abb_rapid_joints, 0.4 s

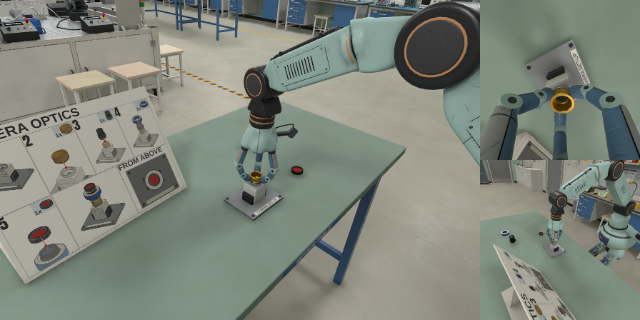R joints -13 36 74 -3 59 -129, 566 132 84, 1 0 -100, -80 60 -1, 29, tips 0 -19 146, 21 11 146, -21 12 146. Torso joints 219. Base. Camera 9 485 551, 74 -40 -54, -45 -89 5
MoveAbsJ [-12.9,36.1,74.1,-2.7,59.4,-129.0], vmax, fine, tool0;
g_MoveTo 28.7;
Set_thumb [0.0,-18.9,146.3];
Set_index [21.3,11.1,146.0];
Set_middle [-20.7,12.5,146.0];
Set_torso [218.7];
Set_base [0.0,0.0,0.0];

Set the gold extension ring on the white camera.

MoveAbsJ [-13.0,36.4,73.6,-2.8,59.8,-78.3], vmax, fine, tool0;
g_MoveTo 14.3;
Set_thumb [0.0,-8.9,142.1];
Set_index [6.8,5.8,140.1];
Set_middle [-7.8,4.9,140.2];
Set_base [0.0,0.1,0.0];
